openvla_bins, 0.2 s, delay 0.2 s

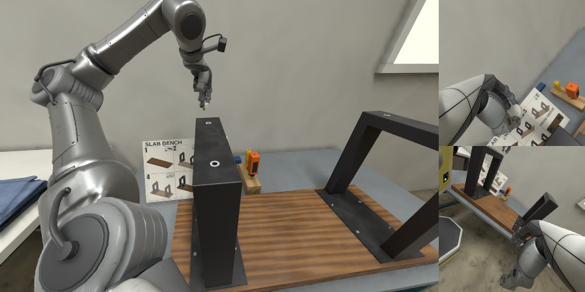R 523 322 -58, 0 86 50, -15 -50 85, 68, tips 12 8 134, 24 93 135, 7 93 135, -12 94 131. L -54 -156 516, -5 86 50, -15 49 -86, 24, tips 15 -30 134, 25 -70 136, 6 -69 134, -11 -47 60. Base. Head 45 30. Camera 1262, 0 -87 -50

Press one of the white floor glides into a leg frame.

128 128 128 128 128 128 168 128 128 128 128 128 128 128 128 128 128 128 128 134 136 98 128 148 140 21 128 128 128 128 128 128 128 128 128 128 128 128 128 128 128 128 128
